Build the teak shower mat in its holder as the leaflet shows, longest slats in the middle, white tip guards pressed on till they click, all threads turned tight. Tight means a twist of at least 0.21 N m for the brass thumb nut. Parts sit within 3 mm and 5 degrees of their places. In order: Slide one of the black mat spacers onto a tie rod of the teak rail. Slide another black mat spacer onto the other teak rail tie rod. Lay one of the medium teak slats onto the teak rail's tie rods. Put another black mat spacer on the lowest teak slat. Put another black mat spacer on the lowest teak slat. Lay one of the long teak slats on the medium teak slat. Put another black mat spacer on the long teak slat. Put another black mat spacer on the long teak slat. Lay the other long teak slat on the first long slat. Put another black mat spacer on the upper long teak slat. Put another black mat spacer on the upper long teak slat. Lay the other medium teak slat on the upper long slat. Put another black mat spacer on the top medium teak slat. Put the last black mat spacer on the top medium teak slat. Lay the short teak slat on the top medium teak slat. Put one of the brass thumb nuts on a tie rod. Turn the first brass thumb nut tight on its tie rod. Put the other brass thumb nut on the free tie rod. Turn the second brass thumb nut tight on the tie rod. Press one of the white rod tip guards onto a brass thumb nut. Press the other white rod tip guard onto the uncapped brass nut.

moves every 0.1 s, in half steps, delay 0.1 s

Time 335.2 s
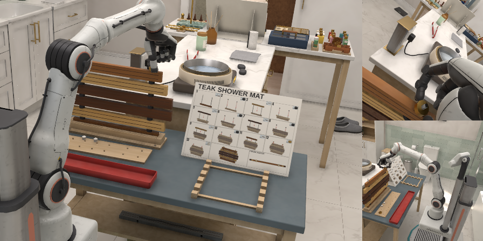C523 R477631669501600500526500596004t509548654i540583655m509564598r486559588l469558579e424588547

Rt507506498i495493497
Rt508505498
Rt509505498i495494497
Rt509505497i494495496
Rt510506497i494495496
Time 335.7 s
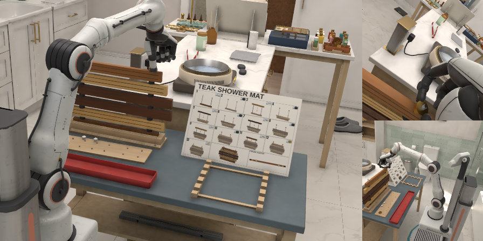C523 R477631669501600500527500596005t513547655i536583656m509564598r486559588l469558579e424588547

Rt510506496i494495496
Rt510507497i495494497
Rt509508497i496493497
Ri498493497
Rt503497499i499503500
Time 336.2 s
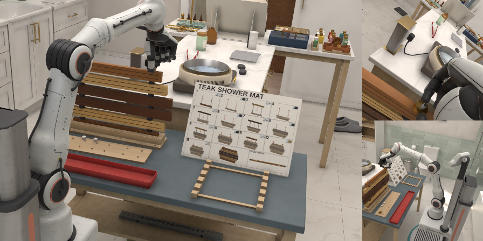C523 R478631669501600500527500596009t522544655i526585655m509564598r486559588l469558579e424588547

Rt502495499i500506500
Rt500495500i501506500
Rt494498500i506502500
Rt488502500i511498500
Rt485505500i513495500
